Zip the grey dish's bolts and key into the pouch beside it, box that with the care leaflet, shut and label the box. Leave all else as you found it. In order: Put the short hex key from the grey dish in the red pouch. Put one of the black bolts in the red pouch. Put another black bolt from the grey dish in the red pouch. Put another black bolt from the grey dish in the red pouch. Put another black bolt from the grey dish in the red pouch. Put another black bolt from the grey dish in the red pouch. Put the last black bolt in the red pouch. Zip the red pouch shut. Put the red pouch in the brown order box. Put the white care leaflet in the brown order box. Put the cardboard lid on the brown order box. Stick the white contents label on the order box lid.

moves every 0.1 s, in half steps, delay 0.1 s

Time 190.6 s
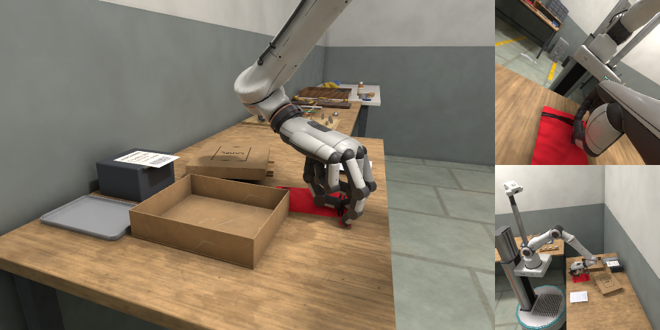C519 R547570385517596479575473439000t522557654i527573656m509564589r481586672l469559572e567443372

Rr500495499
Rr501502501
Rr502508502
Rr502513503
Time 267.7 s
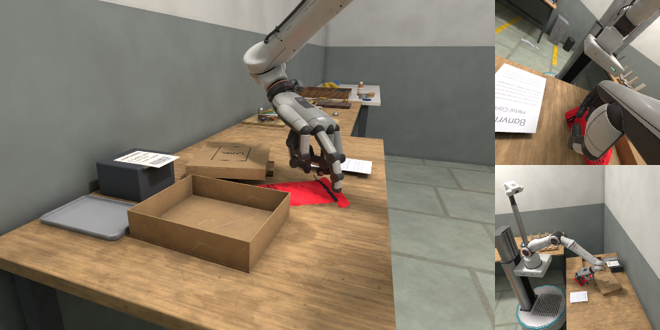C519 R540567421497599488565493424005t524548655i525586656m508562605r482654671l470555584e576448386

R503512499
R501506498
hold
hold
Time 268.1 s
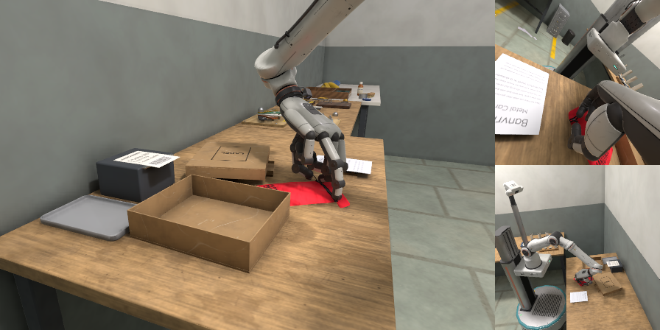C519 R540569421494599486565494424005t524548655i525586656m508562605r482654671l470555584e576449387

hold
R501500498
R501506498
R499512497
R499512497
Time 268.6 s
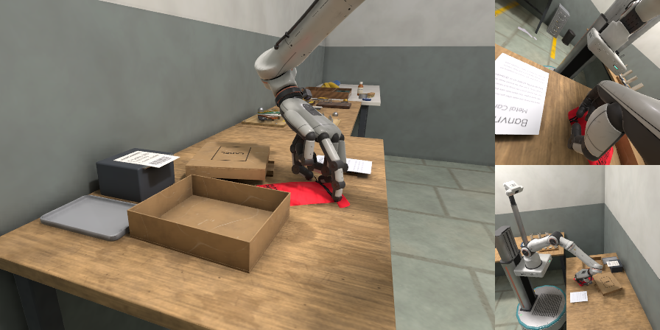C519 R540570420494599486565494424005t524548655i525586656m508562605r482654671l470555584e575450387

R501512498
R502512496
hold
R501510498
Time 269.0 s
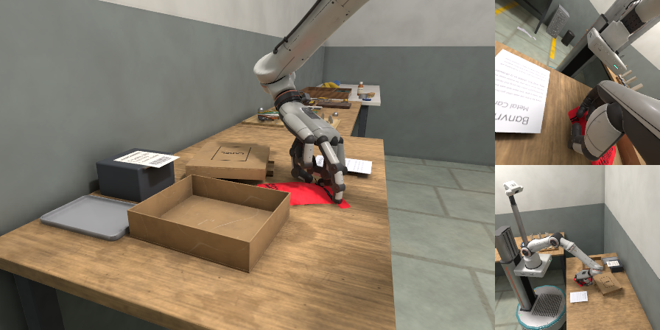C519 R540572420494599485565492424004t524548654i525586656m508562605r482656671l470555584e575452388

hold
Rr500498501
hold
hold
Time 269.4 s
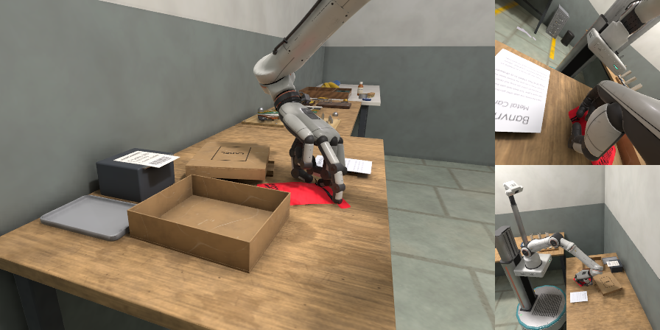C519 R540572420494599484565492424004t524549654i525586656m508562605r482656671l470555584e575452388

R502504496
R502498496
R502492496
R501488498505502503500
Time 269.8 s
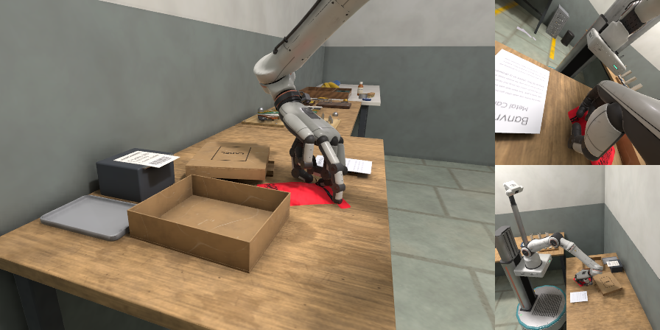C519 R540571420494599485565492424004t524548655i525586656m508562605r482655671l470555584e575451388

R503484504510506507500
R505484509514508511500
Ri500499500
R502496501503502504500
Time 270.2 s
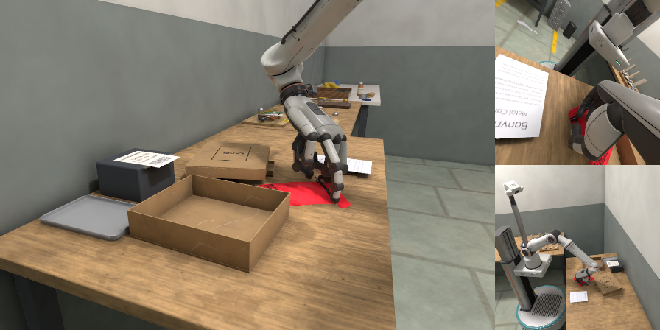C519 R540569421488599493562502421004t524548655i525586656m508562605r482654671l470555584e578444385

hold
hold
R501500498
R501506498
R501510498
